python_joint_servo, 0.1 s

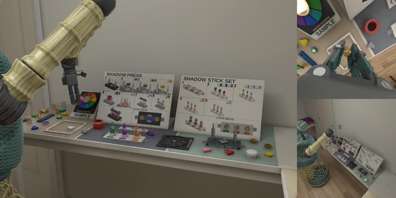R joints 132 9 58 118 -64 -57 116, 550 118 145, 10 -4 -99, -44 -90 -1, 19. Torso joints 575. Base. Camera -273 -1293 584, 67 69 -27, 71 -70 -1
arm.servo_j([2.308, 0.161, 1.016, 2.058, -1.117, -0.995, 2.017])
arm.gripper.move(0.019)
torso.move(0.575)
base.move(0.000, 0.000, 0.000)

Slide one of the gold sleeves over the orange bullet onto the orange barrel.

arm.servo_j([2.304, 0.275, 0.985, 2.115, -1.173, -1.000, 1.839])
arm.gripper.move(0.011)
